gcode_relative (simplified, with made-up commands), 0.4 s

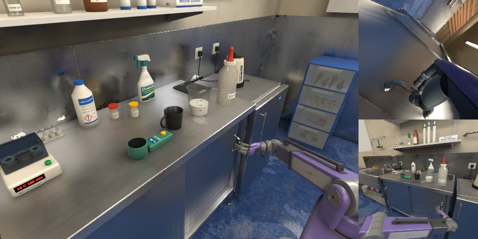R 619 -258 630, 98 20 0, -20 98 0, 17, tips 15 29 124, 21 65 123, 4 59 123, -13 61 119, -28 54 107. Camera 165 743 1440, 59 -63 -50, -73 -68 -1

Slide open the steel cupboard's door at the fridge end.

G91 G1 X0.5 Y80.6 Z-0.5 A0.0 B0.0 C5.7 S0.0
M100 (thumb) 3.4 25.3 -14.4
M100 (index) -1.0 -15.1 -4.5
M100 (middle) 0.0 -7.2 -3.0
M100 (ring) -0.1 -3.1 -1.0
M100 (little) 0.0 2.4 0.5
